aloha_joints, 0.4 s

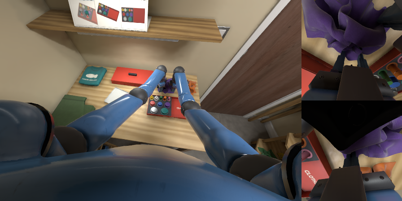R joints -10 43 47 0 -91 -84, 663 -117 14, 0 0 -100, 100 6 0, 4. L joints -20 51 32 0 -83 -42, 660 7 14, 0 -1 -100, -88 -47 0, 40. Torso joints 647. Base. Camera 95 9 756, 50 7 -86, 14 -99 0
[-0.343, 0.890, 0.562, 0.006, -1.447, -0.736, 0.43, -0.167, 0.753, 0.826, 0.002, -1.581, -1.461, 0.05, 0.647, 0.000, 0.000, 0.000]

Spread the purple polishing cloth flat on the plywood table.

[-0.344, 0.888, 0.559, 0.006, -1.443, -0.736, 0.36, -0.167, 0.756, 0.810, 0.002, -1.572, -1.461, 0.07, 0.646, 0.000, 0.000, 0.000]
